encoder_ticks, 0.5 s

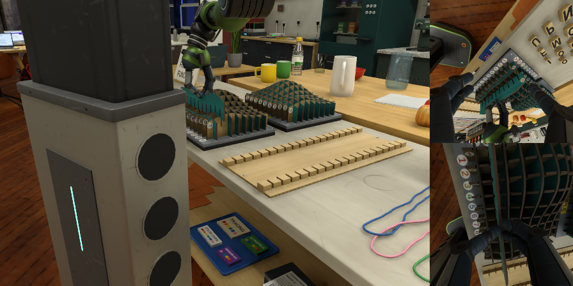R joints -53 40 48 29 -96 74, 420 284 135, 17 -5 -98, 93 -33 18, 0, tips 0 -8 144, 12 6 146, -12 6 146. L joints 68 -5 118 51 -88 147, 338 485 209, 30 -31 -90, 93 31 20, 94, tips 0 56 146, 12 -55 147, -12 -55 146. Torso joints 816. Base. Camera -376 -434 381, 72 60 -36, 64 -77 -1
1442,2508,2591,2375,951,2888,0,0,-8,144,12,6,146,-12,6,146,2825,1986,3391,2633,1049,3717,94,0,56,146,12,-55,147,-12,-55,146,816,0,0,2048

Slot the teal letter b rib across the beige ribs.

1442,2528,2497,2373,1015,2852,0,0,14,132,12,-14,134,-12,-16,134,2825,1986,3391,2633,1049,3717,95,0,56,146,12,-55,147,-12,-56,146,816,0,0,2048
